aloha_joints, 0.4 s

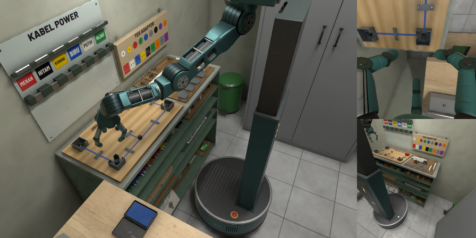R joints -64 60 38 -45 -91 -84, 434 512 1053, 17 13 -98, -84 53 -8, 78, tips 0 -47 152, 41 24 152, -40 23 152. Torso joints 773. Base. Camera -208 988 1823, 38 -62 -68, -88 -47 -6
[-1.114, 1.054, 0.660, -0.790, -1.591, -1.468, 0.53, 0.000, -0.047, 0.152, 0.041, 0.024, 0.152, -0.040, 0.023, 0.152, 0.773, 0.000, 0.000, 0.000]

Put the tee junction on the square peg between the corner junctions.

[-1.095, 0.985, 0.869, -0.780, -1.708, -1.483, 0.44, 0.000, -0.041, 0.151, 0.033, 0.019, 0.151, -0.032, 0.018, 0.151, 0.773, 0.000, 0.000, -0.001]
